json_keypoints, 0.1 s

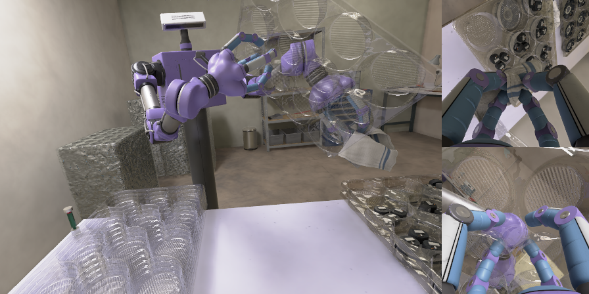R 713 -66 511, 4 94 34, 100 -6 5, 49, tips 0 -34 177, 32 1 177, -2 34 178, -36 -1 179. L 891 121 276, 50 28 -82, 12 92 38, 8, tips 0 15 174, 9 -1 171, 3 -12 173, -11 0 172. Camera 1240 -526 462, -84 46 -29, 51 85 -11
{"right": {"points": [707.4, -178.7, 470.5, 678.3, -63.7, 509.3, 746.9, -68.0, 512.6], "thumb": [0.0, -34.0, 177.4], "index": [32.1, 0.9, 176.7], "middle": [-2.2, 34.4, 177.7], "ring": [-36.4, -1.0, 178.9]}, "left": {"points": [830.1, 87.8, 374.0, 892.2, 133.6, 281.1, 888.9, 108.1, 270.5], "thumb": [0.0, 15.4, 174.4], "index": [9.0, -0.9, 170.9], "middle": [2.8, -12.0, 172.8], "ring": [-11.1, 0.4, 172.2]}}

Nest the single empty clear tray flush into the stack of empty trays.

{"right": {"points": [706.6, -178.9, 473.7, 684.9, -63.7, 511.0, 738.8, -67.5, 514.7], "thumb": [-1.0, -28.6, 175.3], "index": [25.2, -3.8, 174.3], "middle": [7.1, 22.3, 172.7], "ring": [-18.4, 6.3, 170.1]}, "left": {"points": [826.6, 83.6, 373.7, 888.5, 130.4, 281.6, 886.4, 112.4, 273.2], "thumb": [0.0, -4.1, 160.6], "index": [-16.0, 0.1, 151.9], "middle": [-0.4, 15.5, 151.9], "ring": [15.7, 0.4, 152.0]}}
